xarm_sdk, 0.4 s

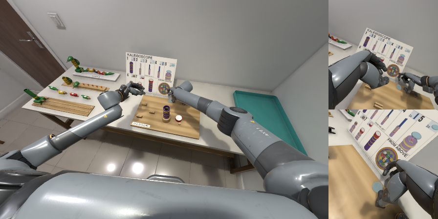R 713 6 51, -7 17 -98, 94 34 -1, 29, tips 17 15 108, 27 78 109, 6 44 75, -13 40 67. L 595 185 229, 35 -74 -57, -90 -43 0, 16, tips 17 -31 124, 25 -64 125, 6 -63 124, -13 -40 66. Base. Head 5 54. Camera 123 7 707, 58 5 -81, 9 -100 0
right.set_servo_cartesian([713.2, 5.8, 51.2, -179.7, -10.2, 109.7])
right.set_gripper_position(259)
right.move_thumb(17.3, 14.9, 108.2)
right.move_index(26.8, 77.5, 109.3)
right.move_middle(5.6, 43.9, 75.2)
right.move_ring(-13.1, 40.1, 67.1)
left.set_servo_cartesian([595.4, 184.6, 228.9, -179.9, -55.2, -64.8])
left.set_gripper_position(143)
left.move_thumb(16.5, -30.6, 123.6)
left.move_index(25.0, -63.5, 125.0)
left.move_middle(5.6, -62.8, 124.5)
left.move_ring(-13.1, -40.2, 66.3)
base.move(0.0, 0.0, 0.0)
head.move(5.2, 54.0)

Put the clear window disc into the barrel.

right.set_servo_cartesian([710.9, 8.3, 22.1, -179.2, -10.4, 109.7])
right.set_gripper_position(261)
right.move_thumb(17.3, 14.7, 108.2)
right.move_index(26.8, 77.6, 109.2)
right.move_middle(5.6, 43.8, 75.8)
right.move_ring(-13.1, 40.1, 67.5)
left.set_servo_cartesian([595.4, 184.6, 229.0, -179.8, -55.2, -64.8])
left.set_gripper_position(142)
left.move_thumb(16.6, -31.1, 123.6)
left.move_index(25.3, -63.7, 125.0)
left.move_middle(5.6, -63.2, 124.5)
left.move_ring(-13.3, -40.7, 66.0)
